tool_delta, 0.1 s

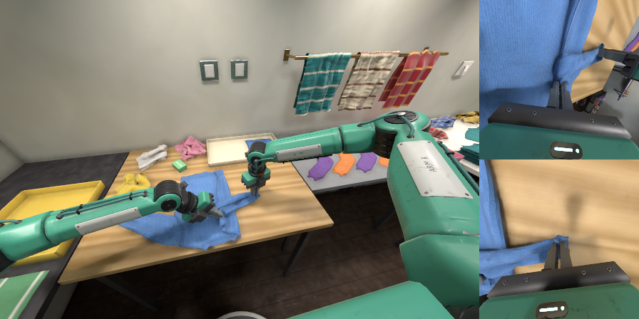R 66 546 456, 0 100 0, 87 0 50, 6. L -78 531 336, 62 76 18, 73 -65 20, 3. Base. Head -12 38. Camera 1341, 0 62 78, 100 0 0

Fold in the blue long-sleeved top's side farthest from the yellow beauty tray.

R498497505500499500502 L500500500500500500498 B500500500
